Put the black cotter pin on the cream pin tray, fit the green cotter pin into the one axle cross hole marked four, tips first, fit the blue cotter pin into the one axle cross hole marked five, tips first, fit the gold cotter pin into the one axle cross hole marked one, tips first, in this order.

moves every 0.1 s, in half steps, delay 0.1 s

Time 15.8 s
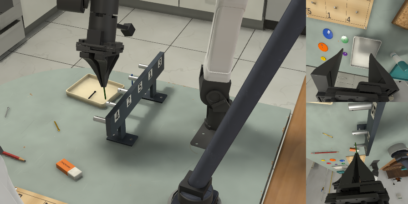C535 R468646478486588455596500472002 L392654391502600500454501411075

R491506482464492513500
R492512484466492510500
R493514485470494509500
R493516485475496506500
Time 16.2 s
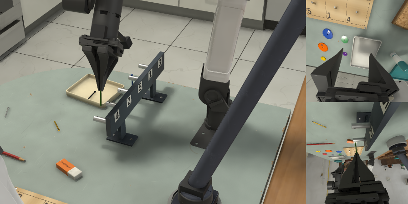C535 R467647475483575436597502476002 L392654391502600500454501411075

R497520483483496503500
R499522484490498499500
R500518488
hold
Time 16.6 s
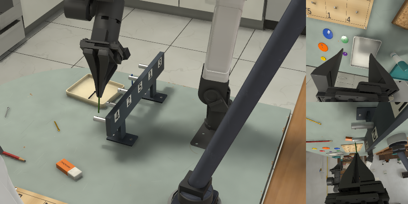C535 R466649473482569430597502478002 L392654391502600500454501411075

hold
hold
R499504494498496501500
R499502494500492504500
R497500492500492504500
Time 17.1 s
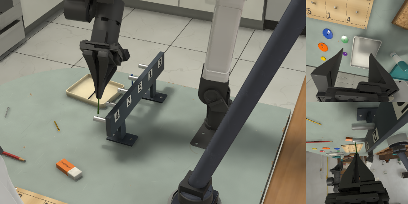C535 R466650472482569430598503479002 L392654391502600500454501411075

R499502494499494503500
R500506496
R500510496499496498500
R500514496499498494500
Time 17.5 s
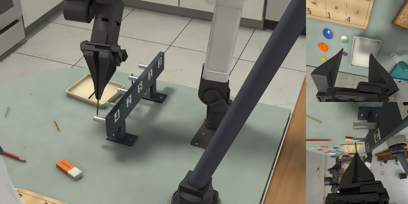C535 R466650472483569430598505481002 L392654391502600500454501411075

R501516497
R501510497498498497500
hold
hold
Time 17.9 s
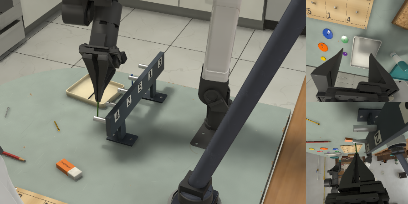C535 R466651472485569429598503482002 L392654391502600500454501411075

hold
R500510500497500499500
R500516500493502500500
R499524498491500501500
R498530497491500501500
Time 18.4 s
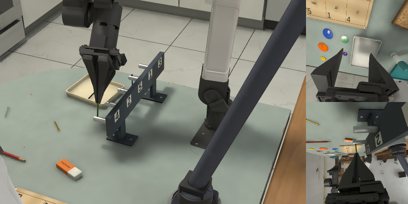C535 R466653472484568428598503481002 L392654391502600500454501411075

R499532491
R501532487496500498500
R501530487
R503526489
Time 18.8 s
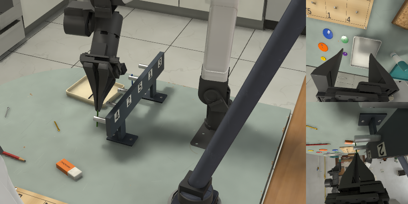C535 R465657471484565426598503481002 L392654391502600500454501411075

R502518492
R503512493
hold
hold
R504508495498498497510
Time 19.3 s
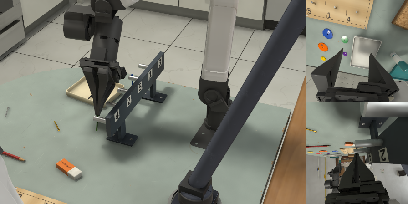C535 R465659470484565426598503481002 L392654391502600500454501411075

hold
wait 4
R500488504501500502500
R504470518504502502500
R512466542512506500500
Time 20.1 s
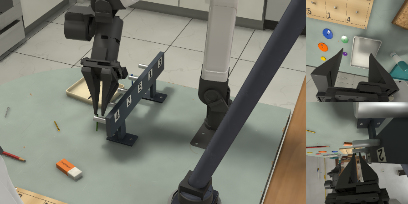C535 R466659470485565426598502481012 L392654391502600500454501411075

R519470568518510498500
R529480588526514496500
R536486600529516494500
R541490607530516491500
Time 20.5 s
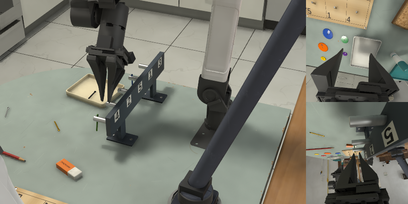C535 R470655480483572433597500476012 L392654391502600500454501411075

R542494608530516491500
R541498607529514489500
R538502599525514487500
R532500586521512489500
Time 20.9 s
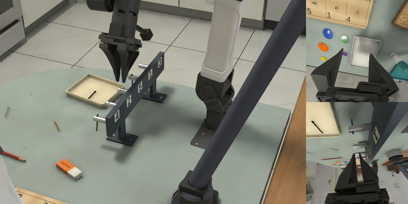C535 R478655500483585449594499466012 L392654391502600500454501411075

R525502567518510491500
R517512539512506493500
R507520515
R501520502
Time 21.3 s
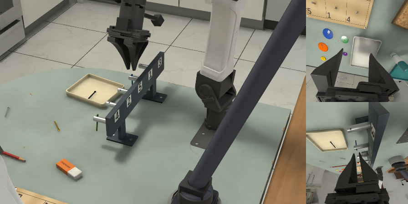C535 R483656512485591461591497459012 L392654391502600500455501411075

hold
hold
hold
R502508499502500499500
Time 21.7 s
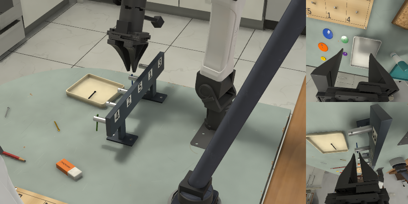C535 R483658512485591461591498459012 L392654391502600500454501411075

R502508499504500500500
R502508496
R502506496503500501500
R502506496
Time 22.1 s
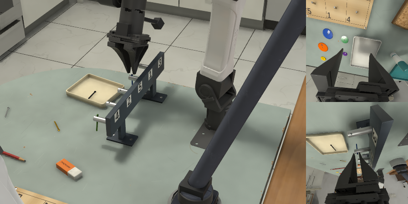C535 R483659512485591462591498459012 L392654391502600500454501411075

R502506496
R502506496
hold
hold
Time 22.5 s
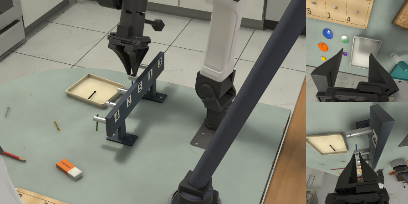C535 R483660512485591463591498459012 L392654391502600500454501411075

R502500499501502502488
hold
hold
R501502497
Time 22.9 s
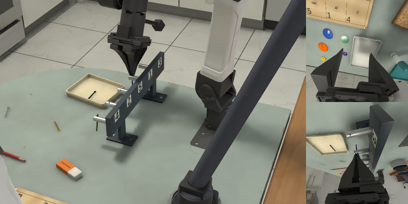C535 R483660512484592463591499459002 L392654391502600500454501411075

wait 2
R502490499
R502480499
R499470498501500502500
R499462498
R502462499
R502462499
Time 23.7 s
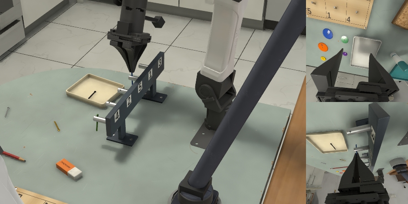C535 R483657511484592463591499459002 L392654391502600500454501411075

R501460497
R501458497503500501500
R499458494507502500500
R494462487515504498500
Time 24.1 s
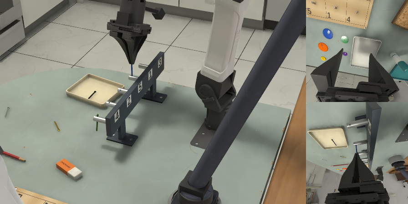C535 R483651511484592463591499459002 L392654391502600500454501411075

R488472477525506494500
R484484467531508493500
R481492462535510492500
R481496462537512491500
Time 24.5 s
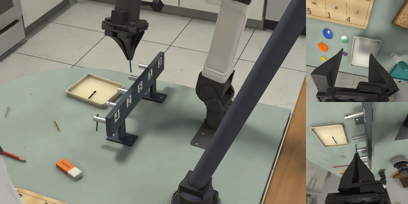C535 R482646507487596475590501456002 L392654391502600500454501411075

R482502460539512490500
R480506461538512488500
R482510460536512487500
R485510460536510487500
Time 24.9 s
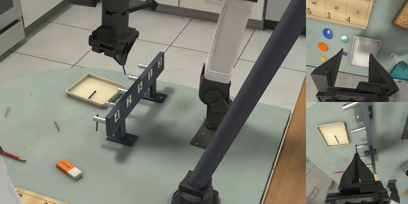C535 R478646500492600500587507450002 L392654391502600500454501411075

R482506460537510491500
R480508461535508492500
R482510467531508493500
R485514476525506494500
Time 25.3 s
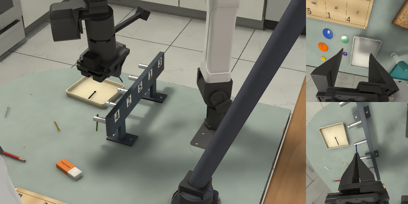C535 R475649492501597523584511447002 L392654391502600500454501411075

R491514494515504498500
R497516507508502502500
R500512507
hold
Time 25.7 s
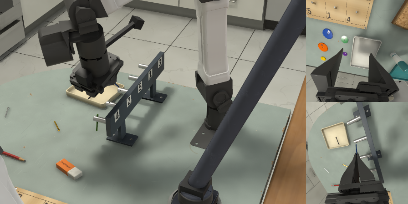C535 R473651490504594533582516446002 L392654391502600500454501411075

hold
hold
R501498506501504502500
R503498508501506502500
R503498508501508502500
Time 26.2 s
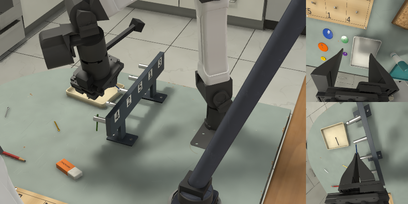C535 R474652491504594533582515445002 L392654391502600500454501411075

R501500506
R502506503502504499500
R502512503501502494500
R502514503503502493500
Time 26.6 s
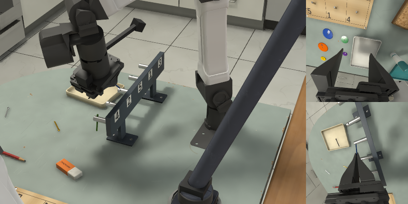C535 R474652491505594533581516443002 L392654391502600500454501411075

R502514503503502493500
R503512505
R501510506501504494500
hold
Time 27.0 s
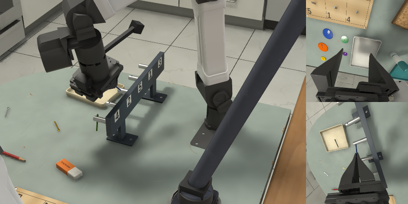C535 R474654491507594534581514443002 L392654391502600500454501411075

hold
hold
R504502507501498502500
R506504513500496504500
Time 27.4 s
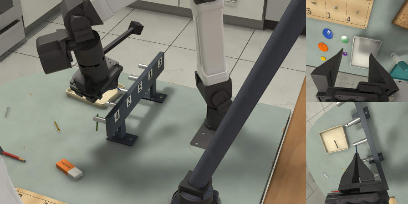C535 R474655492509594534581513442002 L392654391502600500454501411075

R508510516500496507500
R509512518498496508500
R510516520
R509520522
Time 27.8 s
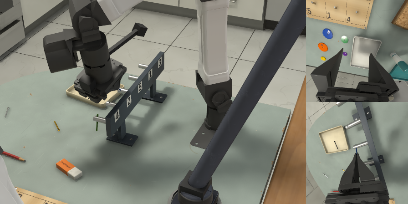C535 R475657494505594533582515444002 L392654391502600500454501411075

R511518521
R509514518
hold
hold
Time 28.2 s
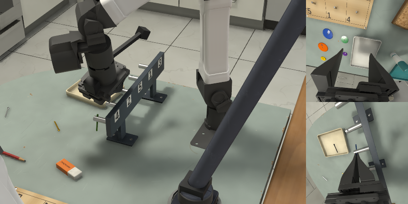C535 R476660497504594533582516445002 L392654391502600500454501411075

hold
R504500507501500502510
hold
hold
hold
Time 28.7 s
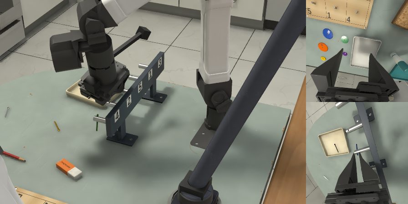C535 R476660497503594533581517444012 L392654391502600500454501411075

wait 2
R501488494499498498500
R492476484497496499500
R468478475491480501500
R445490468488462503503
R432508467484448501500
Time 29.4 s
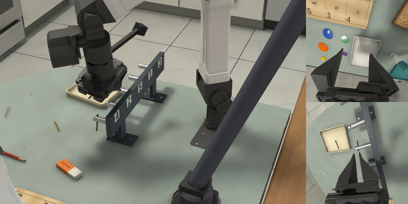C535 R473657494501595531585516450014 L392654391502600500454501411075

R428518467481440500500
R424522469481438500500
R424524472479438501500
R421528472479440501500
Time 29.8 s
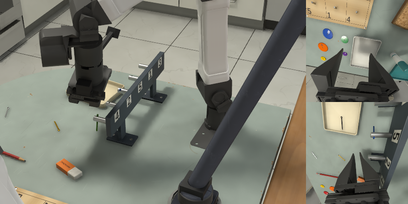C535 R461660489492598519598511484015 L392654391502600500455501411075

R421532472479440501503
R421534472480440503500
R425534474482444502500
R437534478485456502500
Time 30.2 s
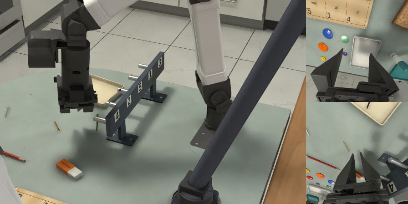C535 R448667484488599502597511521018 L392654391502600500454501411075

R450538484489466502500
R473540491493482500500
R489538497496492498500
R498526501499498498500
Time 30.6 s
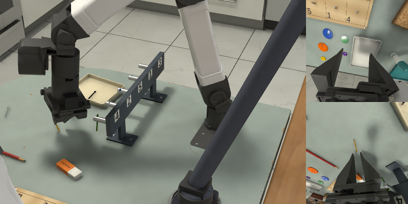C535 R441673482488599494592513538018 L392654391502600500455501411075

R504518502
hold
hold
R507506503503500501500
R507504503505502504500
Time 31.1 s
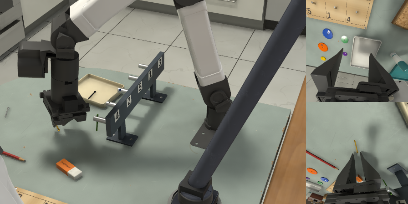C535 R440674482488599493591514538018 L392654391502600500454501411075

R507512503
R503516501503500501500
R501516497
R499516498
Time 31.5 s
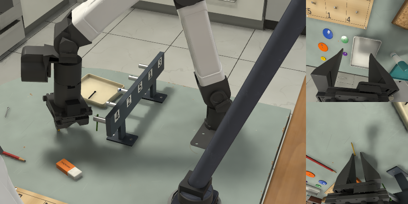C535 R442677482488599496592513538018 L392654391502600500454501411075

R502516499502500499500
hold
hold
R504514500502500496482
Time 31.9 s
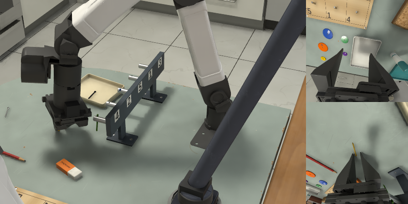C535 R441677482486599495591514538018 L392654391502600500455501411075

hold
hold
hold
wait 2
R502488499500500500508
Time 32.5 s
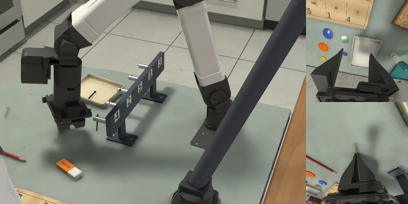C535 R441678482487599496591514538004 L392654391502600500454501411075

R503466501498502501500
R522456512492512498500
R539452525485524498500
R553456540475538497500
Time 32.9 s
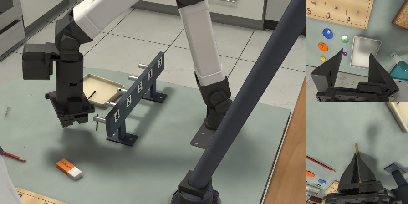C535 R444674483490599494593512534005 L392654391502600500454501411075

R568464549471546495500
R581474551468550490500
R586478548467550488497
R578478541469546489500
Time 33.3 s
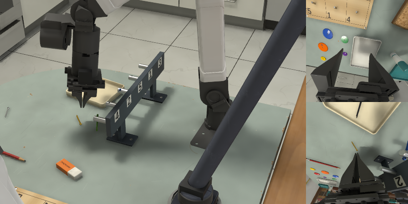C535 R456668492489597479599513504002 L392654391502600500454501411075

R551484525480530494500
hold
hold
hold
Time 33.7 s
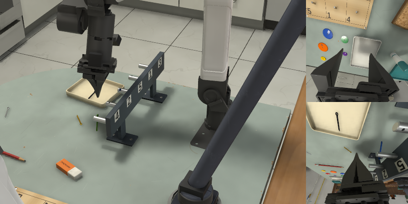C535 R463665497487595470599509487000 L392654391502600500454501411075

R500500500500500500500
L500500500
R500500500
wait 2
R497502495503498498510
R494504490507496493512
R483508485514492489500
R474510481519490486506
R469512472524486485500
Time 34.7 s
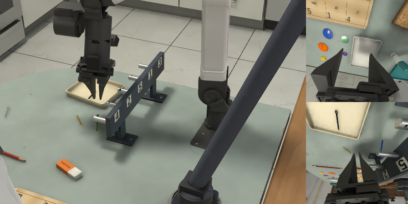C535 R462666495492596474599506490012 L392654391502600500454501411075

R469512470527486483500
R468514468529484482500
R470514471527486483500
R474518476521488485500
